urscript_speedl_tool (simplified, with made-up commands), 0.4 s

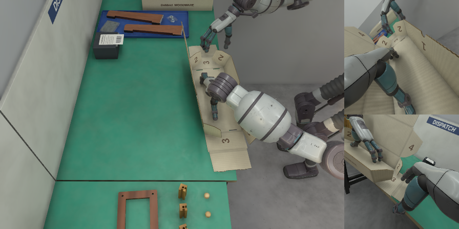R 214 949 1115, -10 97 -23, -91 -18 -36, 94, tips 21 0 153, 30 115 155, 6 115 154. L 159 987 799, -10 100 0, 13 1 -99, 119, tips 25 39 134, 34 -151 136, 5 -160 131. Base. Camera 1790, 0 80 59, 100 0 0

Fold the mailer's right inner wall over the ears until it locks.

right: speedl(in_tool([0.015, -0.132, -0.029, -0.29, -0.25, 0.15]), a=5)
right: rq_move(54)
right: set_thumb([0.000, 0.000, 0.000])
right: set_index([0.000, 0.000, 0.000])
right: set_middle([0.000, 0.000, 0.000])
left: speedl(in_tool([0.142, -0.027, -0.013, -0.03, 0.33, 0.00]), a=5)
left: rq_move(0)
left: set_thumb([-0.008, 0.012, -0.010])
left: set_index([-0.012, -0.023, -0.014])
left: set_middle([0.000, 0.000, 0.000])
set_base([0.000, 0.000, 0.000])
